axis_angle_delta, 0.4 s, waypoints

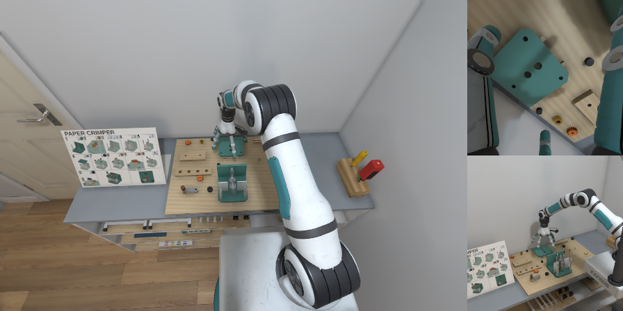R 685 179 131, -1 0 -100, 8 100 0, 158, tips 0 -90 146, 110 -36 132, 53 73 147, -53 73 147, -113 -36 129. Base. Camera 18 185 905, 59 -3 -81, -5 -100 0

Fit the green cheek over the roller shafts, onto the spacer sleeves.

position: 1.4 -0.1 -3.9; rotation: -0.05 -0.15 0.99 4.8; thumb: 0.0 -0.1 0.0; index: 0.4 -0.1 -0.4; middle: 0.0 0.0 0.0; ring: 0.1 -0.1 0.0; little: 0.0 0.0 0.0
base: 0.0 0.0 0.0
